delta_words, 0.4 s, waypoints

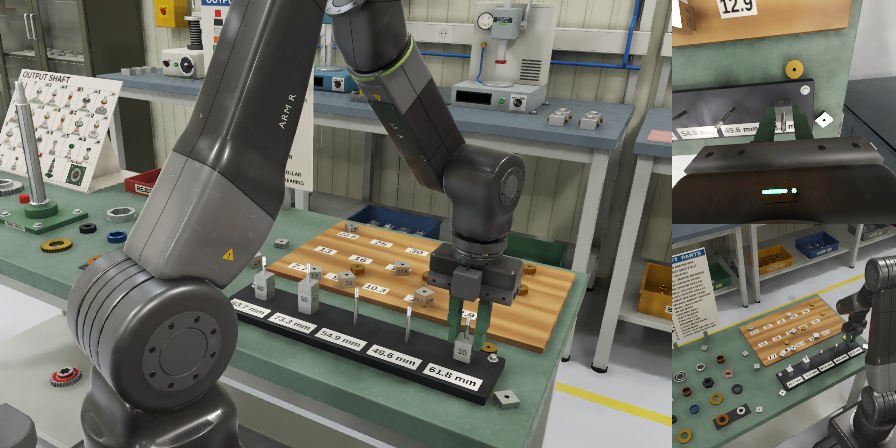R 188 426 676, 0 100 0, 87 0 -50, 24. Base. Camera 468, 1 37 93, 100 -2 0

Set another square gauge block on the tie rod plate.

R down 5 away 1 tipaway 0 open 15 B500500500
